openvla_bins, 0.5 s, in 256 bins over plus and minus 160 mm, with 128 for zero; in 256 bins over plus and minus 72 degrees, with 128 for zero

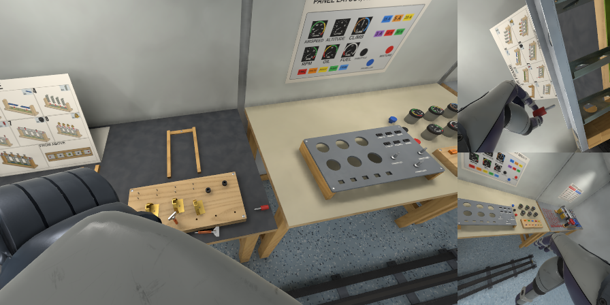R 580 130 79, 0 62 79, 56 -65 51, 96, tips 15 -12 123, 21 106 124, 4 106 125, -13 107 122, -28 104 102. L -791 134 494, -91 4 42, -25 75 -61, 4, tips 15 -32 125, 16 -58 126, 6 -45 63, -10 -43 56, -22 -42 51. Base. Camera 699, 0 -62 -79

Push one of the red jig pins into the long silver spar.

128 128 128 128 128 128 255 128 128 128 128 128 128 128 128 128 128 128 128 128 128 128 73 156 128 133 110 123 0 128 128 128 128 128 128 128 128 128 128 128 128 128 128 128 128 128 128
